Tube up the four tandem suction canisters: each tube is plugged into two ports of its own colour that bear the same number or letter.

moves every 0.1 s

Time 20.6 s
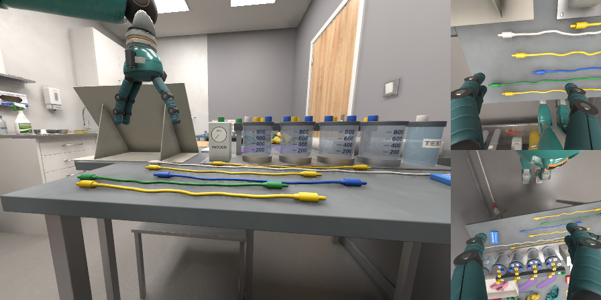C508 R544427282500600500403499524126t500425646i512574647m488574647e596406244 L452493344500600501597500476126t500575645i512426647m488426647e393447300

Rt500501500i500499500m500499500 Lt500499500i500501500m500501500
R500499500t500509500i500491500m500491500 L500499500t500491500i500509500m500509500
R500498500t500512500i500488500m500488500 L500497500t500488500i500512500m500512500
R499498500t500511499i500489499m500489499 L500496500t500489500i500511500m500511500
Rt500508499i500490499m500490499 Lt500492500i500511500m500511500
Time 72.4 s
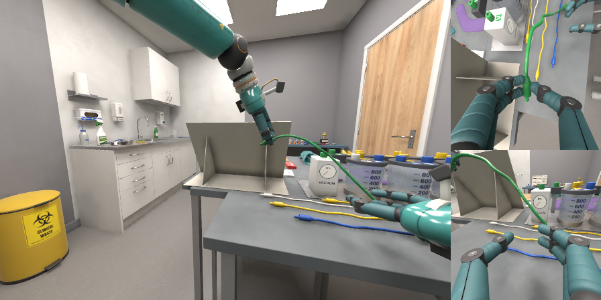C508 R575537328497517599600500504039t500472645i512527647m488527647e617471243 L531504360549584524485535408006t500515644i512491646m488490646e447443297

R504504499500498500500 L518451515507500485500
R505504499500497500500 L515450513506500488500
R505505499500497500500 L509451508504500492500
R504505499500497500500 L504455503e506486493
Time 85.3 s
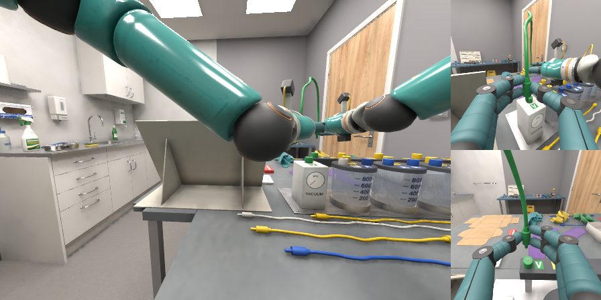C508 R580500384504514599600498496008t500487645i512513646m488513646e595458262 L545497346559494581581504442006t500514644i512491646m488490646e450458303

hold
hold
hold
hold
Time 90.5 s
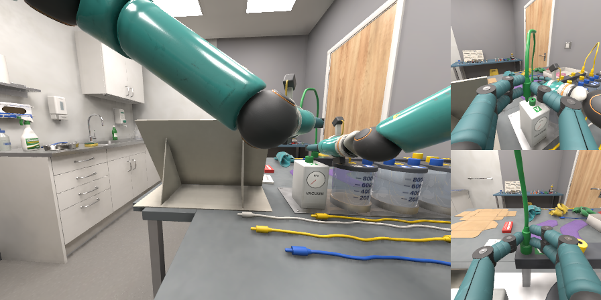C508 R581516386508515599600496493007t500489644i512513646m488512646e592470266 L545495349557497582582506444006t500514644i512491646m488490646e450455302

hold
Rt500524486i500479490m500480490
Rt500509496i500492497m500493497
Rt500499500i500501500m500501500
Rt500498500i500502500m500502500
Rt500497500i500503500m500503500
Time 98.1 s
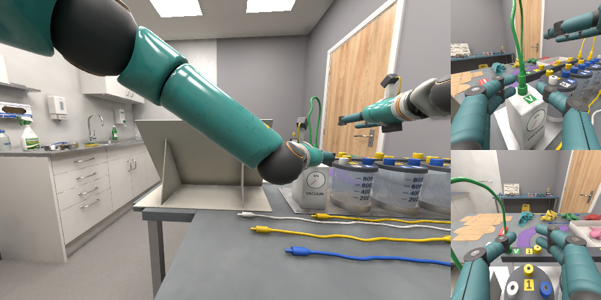C508 R594494368507516598600496493031t500476645i512523647m488524646e609449247 L559516356566504575574508433032t500525645i512476647m488476646e461471301

L502499485497518506500
L504498485497519507500
L506499484498520509500
L505498485499519512500
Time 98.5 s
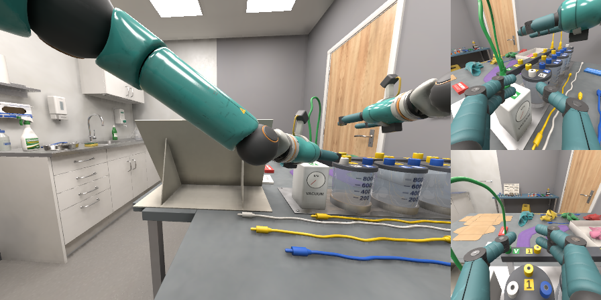C508 R594494368508516598600496493031t500476645i512523647m488524646e609449247 L561515349584516553551514415032t500525645i512476647m488476646e453465303

L504499485499517514500
L501501485499515517500
L498503486499513519500
L495504487498512519500
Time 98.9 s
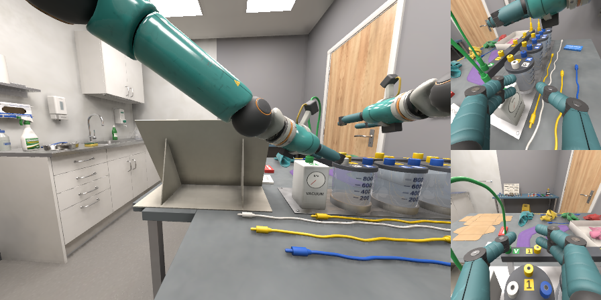C508 R594494368508516598600496493031t500476645i512523647m488524646e609449247 L561515342586539534527523406032t500525645i512476647m488476646e451455301

L492507488497511519500
L488509489495510519500
L484511490492509517500
L479514491489509514500
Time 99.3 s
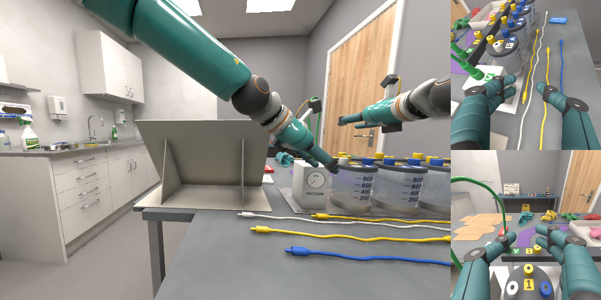C508 R594494368508516598600496493031t500476645i512523647m488524646e608449247 L555520337576562517507518402032t500525645i512476647m488476646e451449300

L475517492487510512500
L472517492488510512500
L470515494489510512500
L472512495492508514500
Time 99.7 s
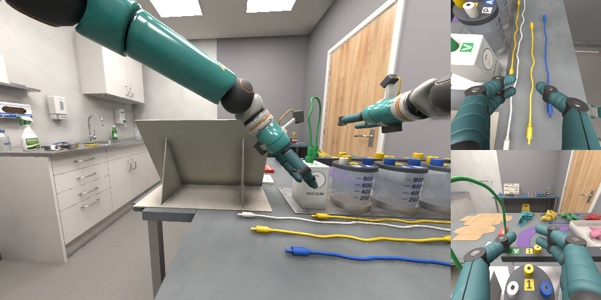C508 R594494368508516598600496493031t500476645i512523647m488524646e609449247 L542527333564576495491501400032t500525645i512476647m488476646e444455302

L474511496495506517500
L478509497498504519500
L479509498500502521500
L480507498501501522500
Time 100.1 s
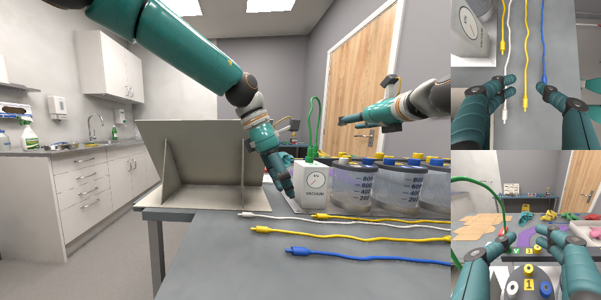C508 R594494368508516598600496493031t500476645i512523647m488524646e609449247 L532532332539591490486495401032t500525645i512476647m488476646e450451300

L482506498503501521500e527484490
L483507499504500520500
L484507499505499519500
L486508498505499517500
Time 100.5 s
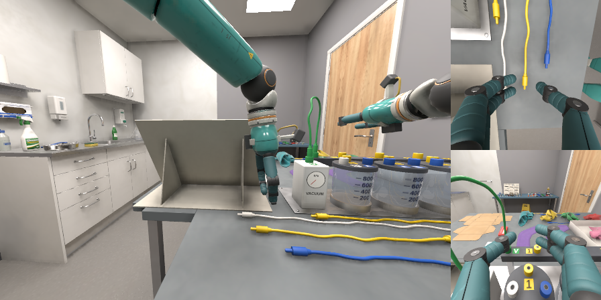C508 R594494368508516598600496493031t500476645i512523647m488524646e609449247 L524535331511599496488497401032t500525645i512476647m488476646e460446296

L488510498505499515500
L492512499503499510500
L497514500
L499512500
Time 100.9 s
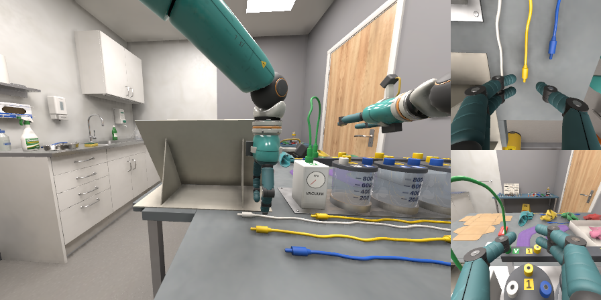C508 R594494368508516598600496493031t500476645i512523647m488524646e609449247 L520540331499600499489499401032t500525645i512476647m488476646e466446294

L500508500
hold
hold
hold
L501504501t500495500i500505500m500505500
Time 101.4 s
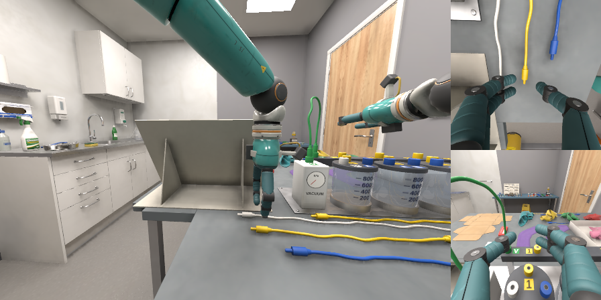C508 R594494368508516598600496493031t500476645i512523647m488524646e609449247 L520541331499600499489499401032t500525645i512476647m488476646e467448295

L501509501
L502516501501501500500t500499500i500501500m500501500
L503520502t500493498i500506499m500505499
L503520501t500499500i500501500m500501500e507513501
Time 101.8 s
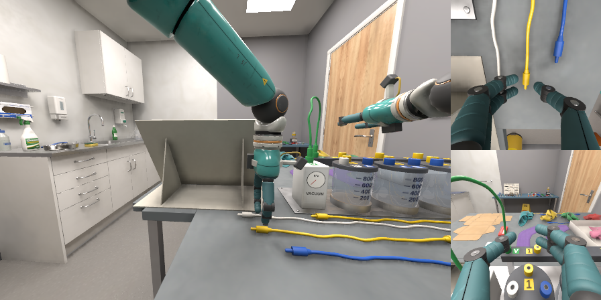C508 R594494368508516598600496493031t500476645i512523647m488524646e609449247 L521548332499600500488500401023t500521645i512480646m488480646e468452295

L502518501500500499500t500492497i500506498m500506498e506511500
L501515500t500502501i500499500m500500501e502510501
L501512500t500502501m500499501e499510503
L500511499e498510503
